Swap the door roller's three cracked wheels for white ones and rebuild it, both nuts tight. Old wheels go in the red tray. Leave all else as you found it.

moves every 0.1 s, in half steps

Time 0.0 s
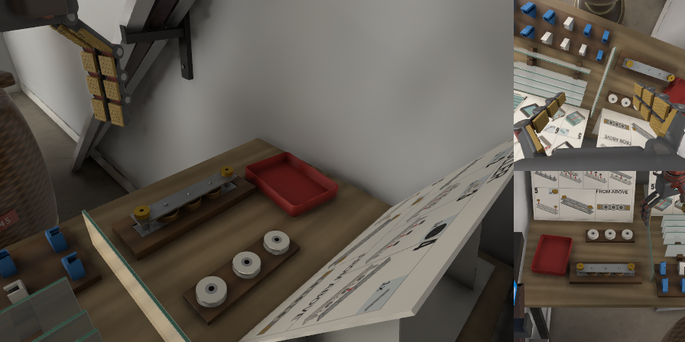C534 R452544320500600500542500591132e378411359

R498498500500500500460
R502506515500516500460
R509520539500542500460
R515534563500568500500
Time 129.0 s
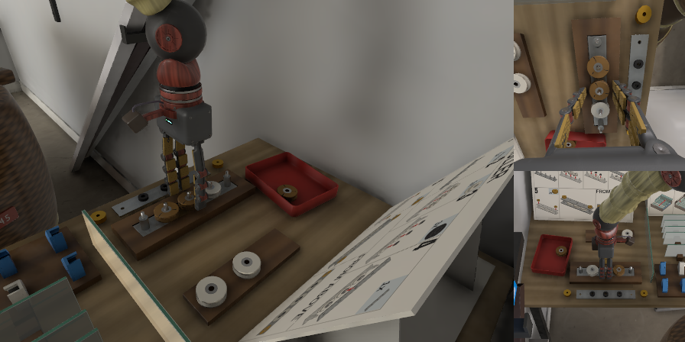C534 R473594368499600500429500571056e416437371

hold
hold
R496496499500500500475
hold
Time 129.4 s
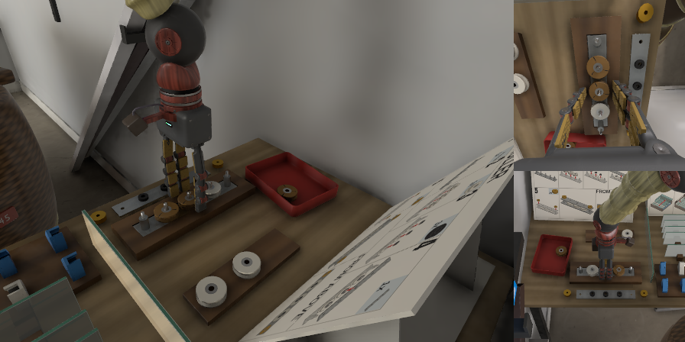C534 R473595368500600500429500571056e416437371

hold
hold
hold
hold
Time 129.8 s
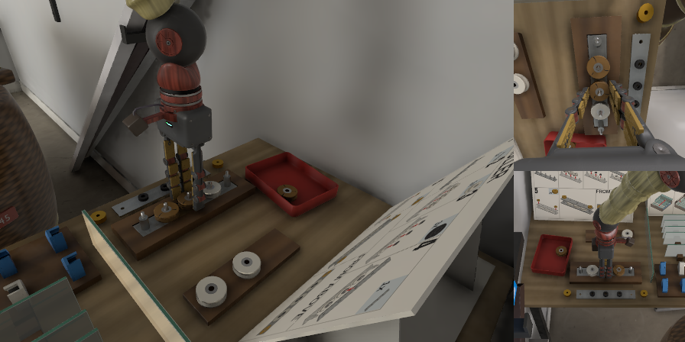C534 R473595368500600500429500571042e416437371

hold
hold
hold
hold
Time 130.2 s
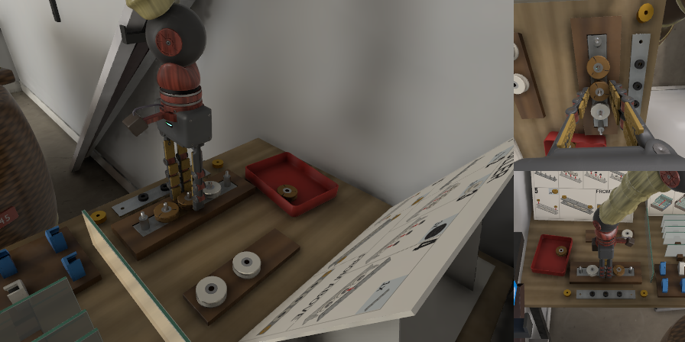C534 R473595368500600500429500571041e416437371

hold
hold
R498480500
R498462500
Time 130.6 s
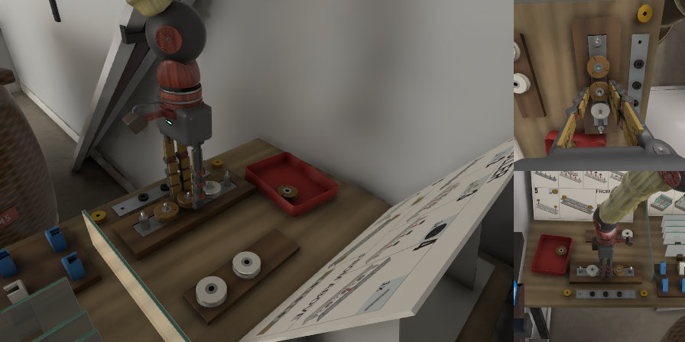C534 R473594368500600500429500571041e415437372

R498444500
R502438500
R529452509500502500500
R559474519500504500500
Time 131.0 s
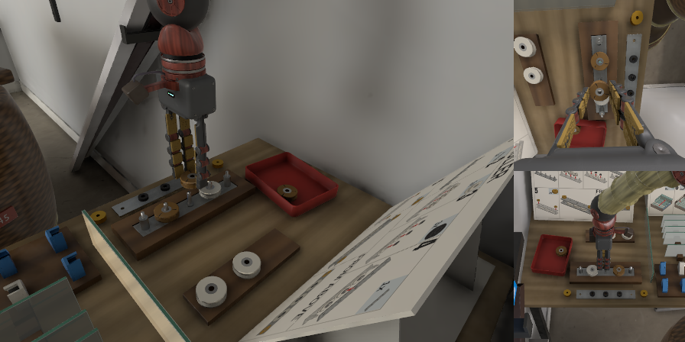C534 R477582370500600500430500571041e410431372

R584492527500506500500
R594498529500508500500
R595496532500508498500
R593494531500506498500
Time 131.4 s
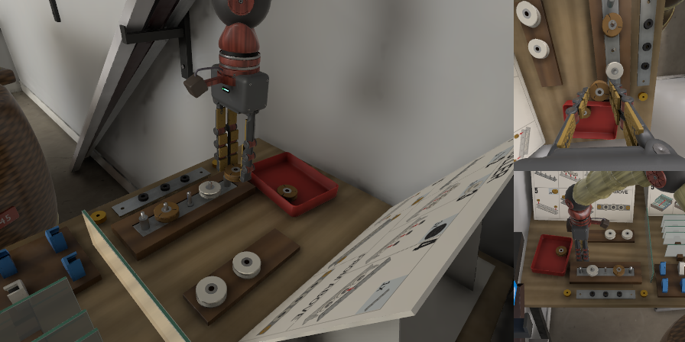C534 R497582376499600500434500575041e421438375

R591494531500506498500
R594496529501508496500
R596496530501508496500
R595498532500506498500
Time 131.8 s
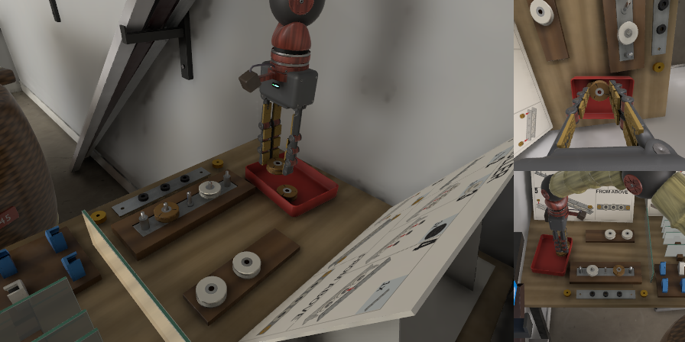C534 R518582383499600500438500578041e432448379

R593502531500506498500
R584508527500506498500
R557520518501504496500
R527528509501502496500
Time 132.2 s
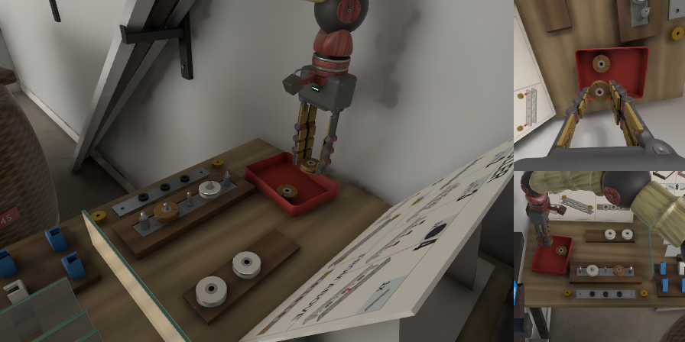C534 R534586388499600500440500580041e443461382

R504520501
hold
hold
hold
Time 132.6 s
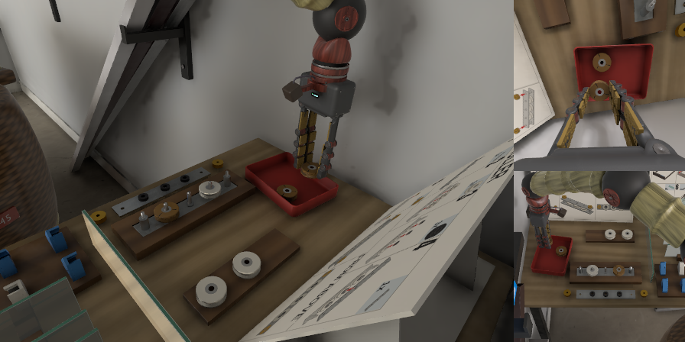C534 R534588388500600500441500580041e443463382

R500518502
R499534504
R498542501
R498534500
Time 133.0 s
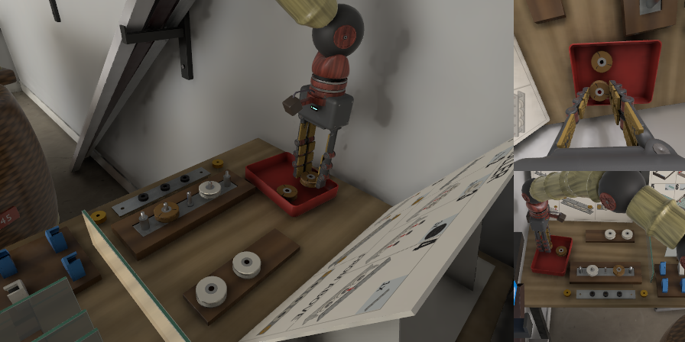C534 R534594389500600500441500580041e446467382

R496524499
R496516499
hold
hold
R496498499
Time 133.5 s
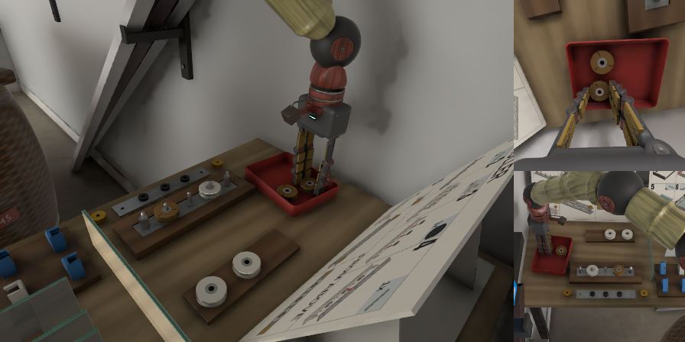C534 R534598389500600500441500580041e447469382

hold
R496498499500500500510
hold
hold
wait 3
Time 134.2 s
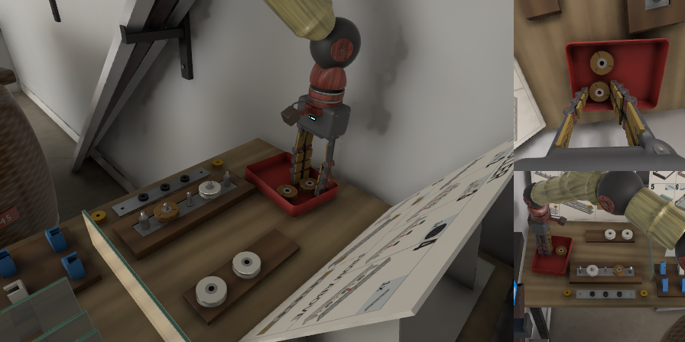C534 R534599389500600500441500580051e447470382

hold
hold
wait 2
R498480500
R498462500
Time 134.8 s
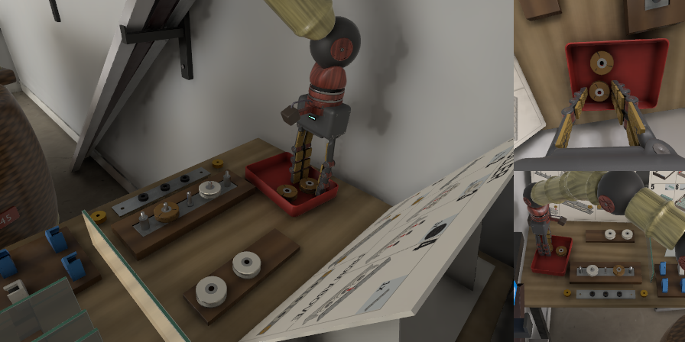C534 R534598389500600500441500580051e446469382

R498442500
R493438494500500500505
R482448473500498500500
R466466446500496500500
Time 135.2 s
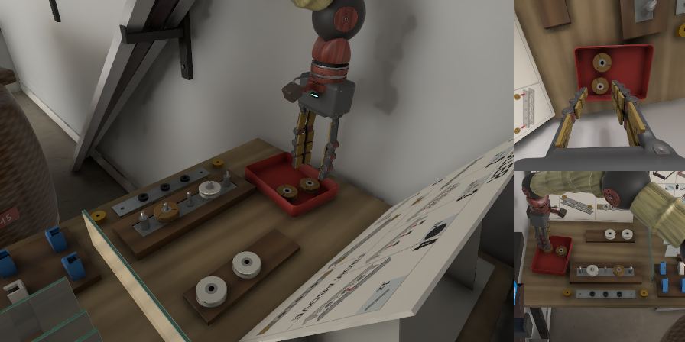C534 R533587387500600500440500580052e443461381

R453482425500494500500
R447490413500494500500
R446496411500494502500
R446498411500494502500
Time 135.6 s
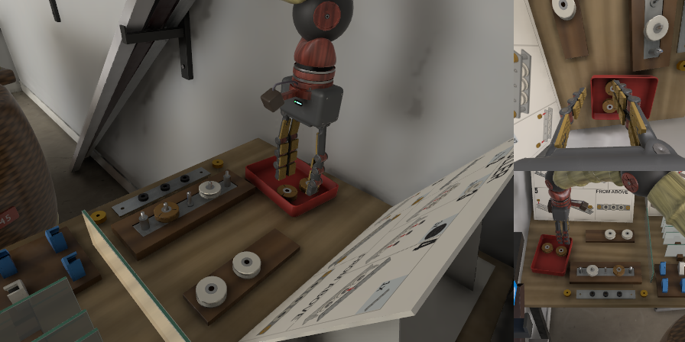C534 R524585372501600500437500578056e437453372

R446496411500494502500
R444496410500492500500
R444494410500492500500
R444496410500494502500
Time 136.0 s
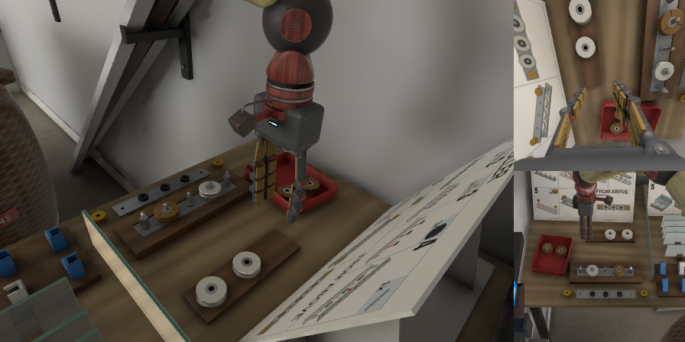C534 R512585351500600501433500574056e431448362

R446498411498494501500
R450502418498494500500
R463514441500496500500
R479526468
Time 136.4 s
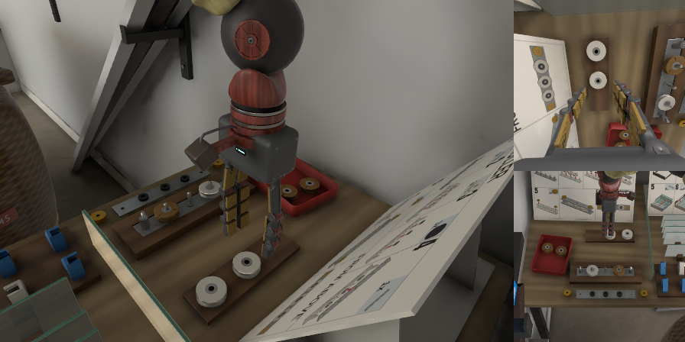C534 R502586334501600501430500571056e426446354

R491520487498498501500
hold
hold
hold
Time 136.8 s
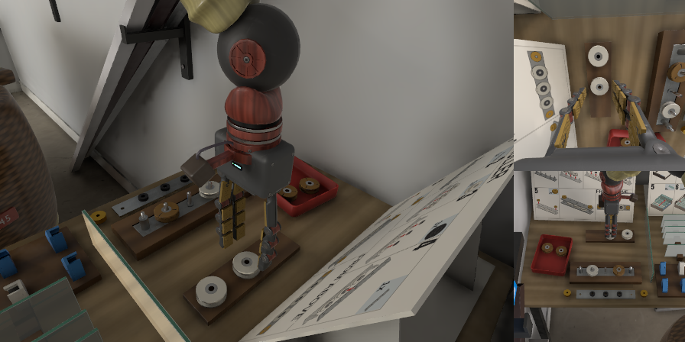C534 R501589333500600500429500571056e427447353

hold
R498498500
hold
R498498500
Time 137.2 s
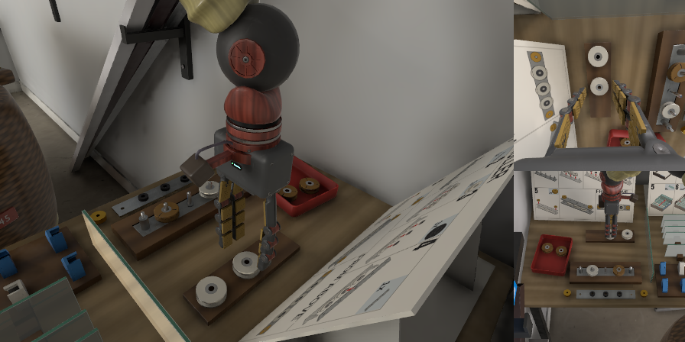C534 R501589333500600500429500571056e427448353

R498498500
hold
hold
hold
R496514499
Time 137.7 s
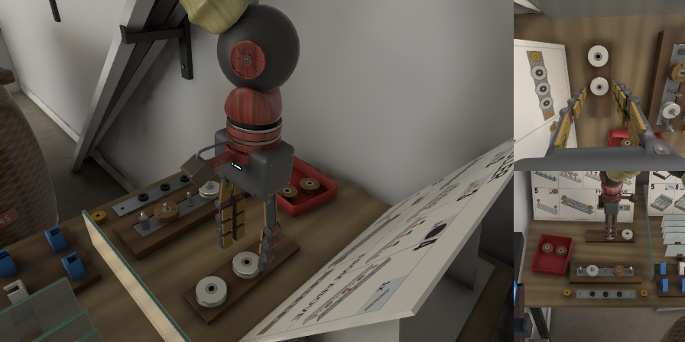C534 R501590333500600500429500571056e428448353

R496530499
R496536499
R500526500
R496514501
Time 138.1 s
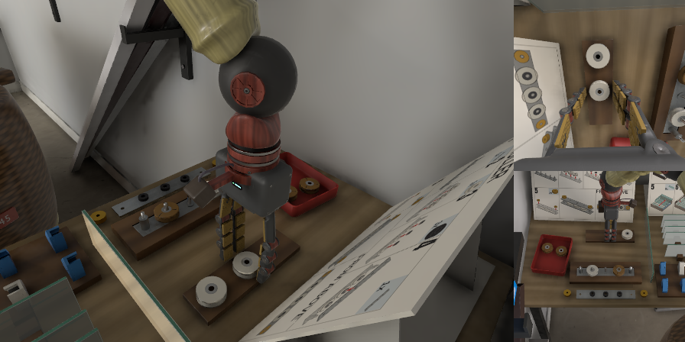C534 R501597333500600500429500571056e430452352

hold
hold
R498494500500500500475
hold
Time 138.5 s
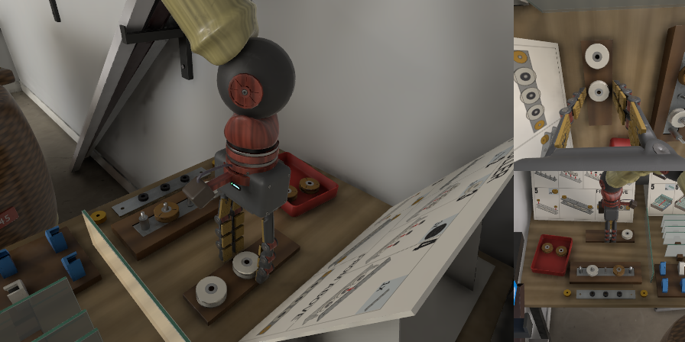C534 R501597333500600500429500571056e430452352

hold
hold
hold
hold
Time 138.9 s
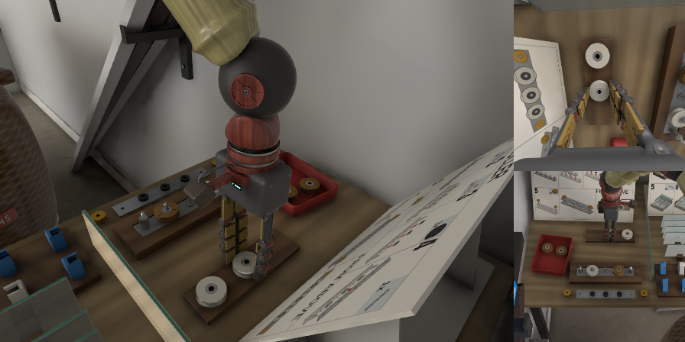C534 R501597333500600500429500571043e430452353

hold
hold
hold
hold
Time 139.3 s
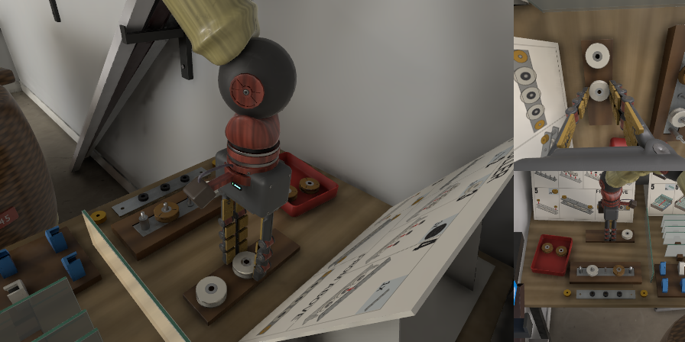C534 R501597333500600500429500571042e430452352

hold
R496498499
R496500499
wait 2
R498484500
R498466500
R499446498
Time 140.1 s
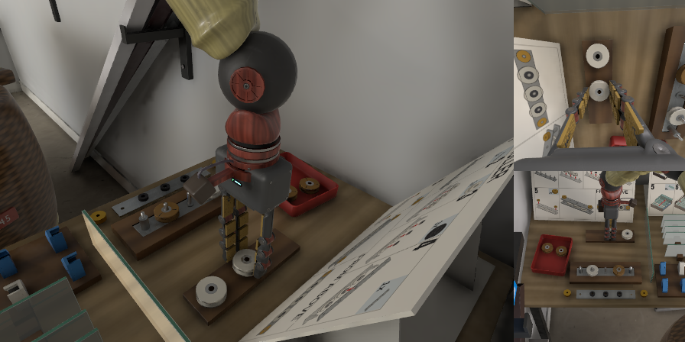C534 R502594333500600500429500571042e429450353

R493440502
R478448523
R459466550
R442482570
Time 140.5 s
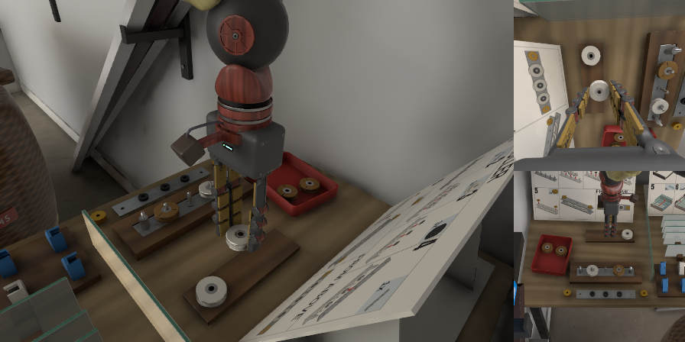C534 R497585338500600500429500571042e423442357

R435492579
R433496580502500500500
R431498582
R433496580
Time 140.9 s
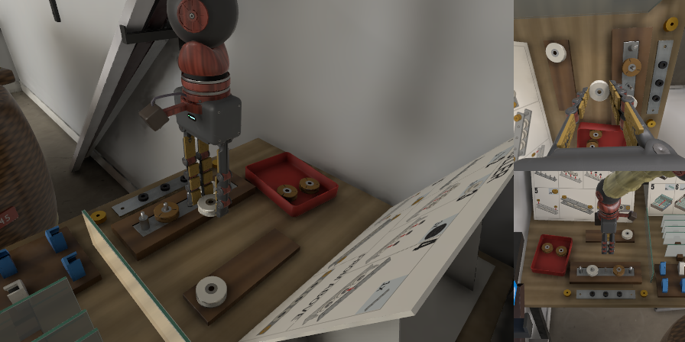C534 R484584355501600499429501571042e415435365

R436498577
R451506558
R469516536
R486512515
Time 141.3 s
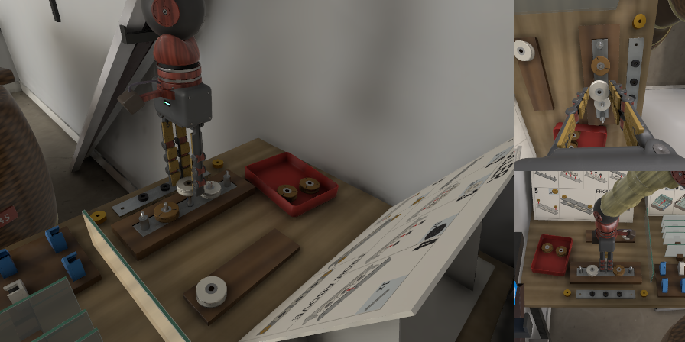C534 R473586368500600500429501571042e411432371

hold
hold
hold
hold
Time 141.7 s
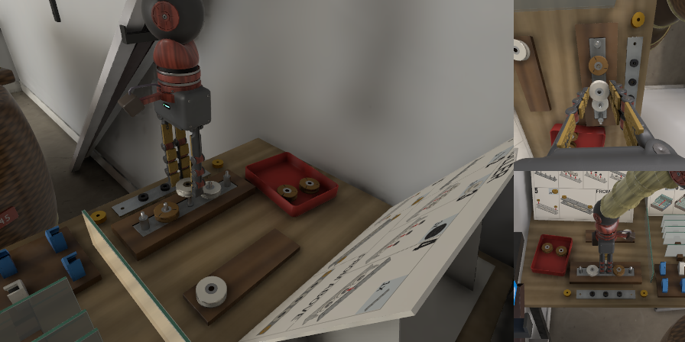C534 R473587368500600500429500571042e411433372

hold
R500502500
R500508500
R498510500
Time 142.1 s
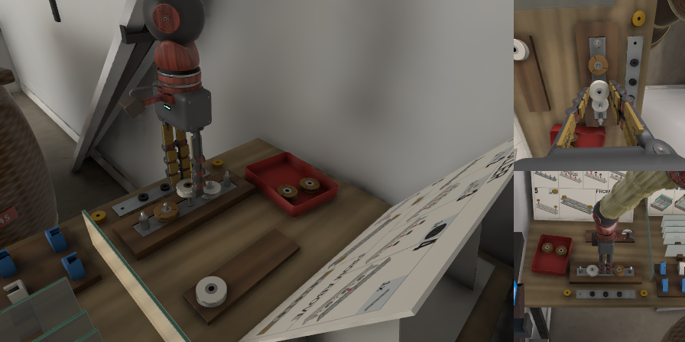C534 R473588369500600500429500571042e412433372

R498510500
hold
hold
hold
hold
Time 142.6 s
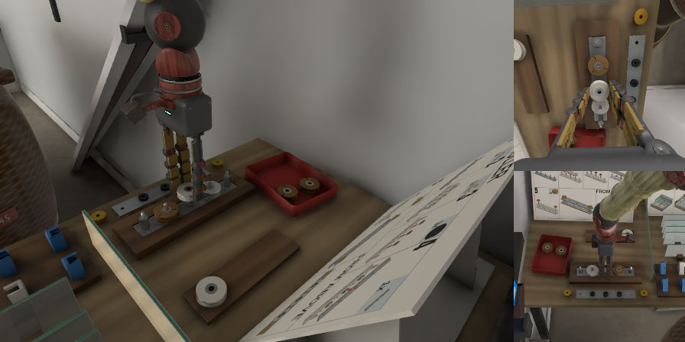C534 R473590369500600500429500571042e413434372

hold
hold
R498494500
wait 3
R498508500
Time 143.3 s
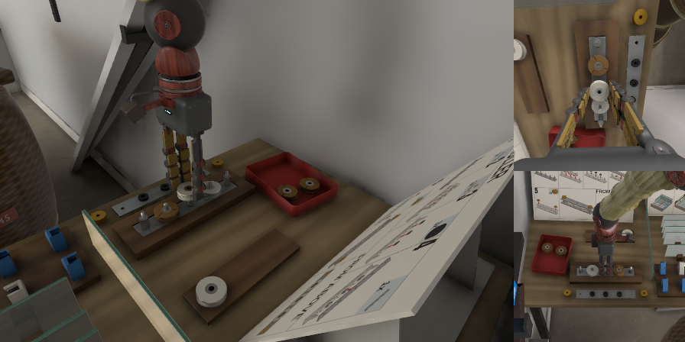C534 R473589369500600500429500571042e413434372

R498518500
R498524500
R498520500
R498510500
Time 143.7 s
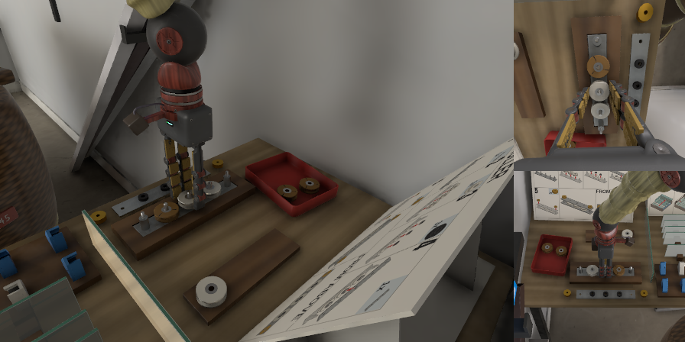C534 R473594369500600500429500571042e416437371

hold
hold
R498496500500500500511
hold
hold
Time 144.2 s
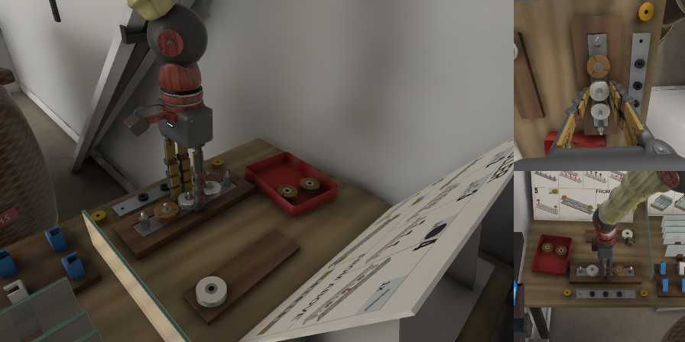C534 R473595369499600500429500571044e416438372

R498496500500500498500
hold
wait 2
R496498499
hold
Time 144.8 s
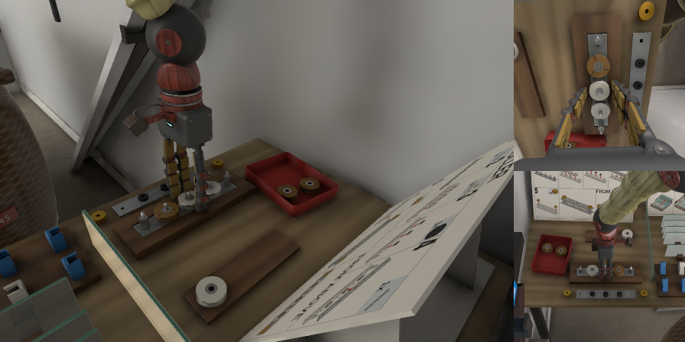C534 R473595369500600500429500571053e416437371

hold
hold
R498466500
R495440497500500500503
R477442478
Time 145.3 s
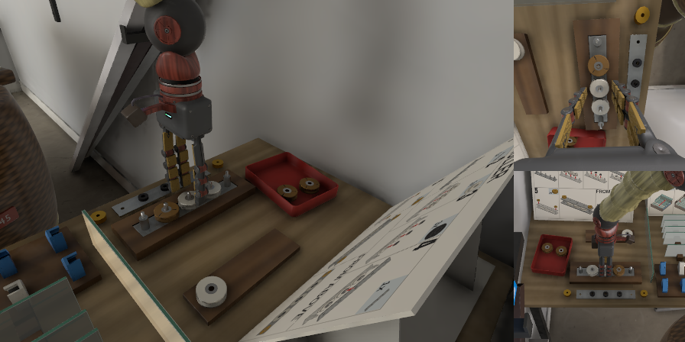C534 R473589368500600500429500571053e412434372

R455466458
R454488454
R463500464
R480504481
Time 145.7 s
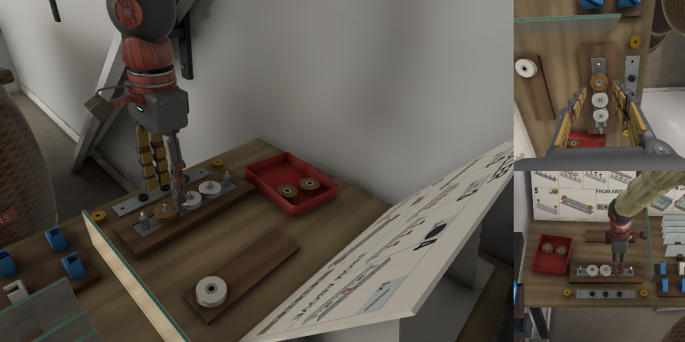C534 R465585360500600501429500571056e406430368

R493500494
hold
hold
R496518499
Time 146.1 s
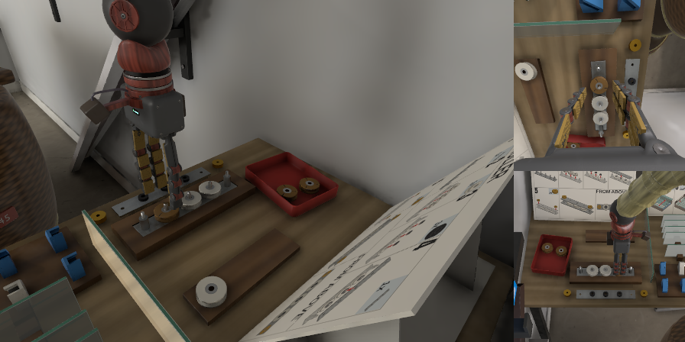C534 R464586360500600500429500571056e406430367

R497536497
R497542497
R498532500
hold
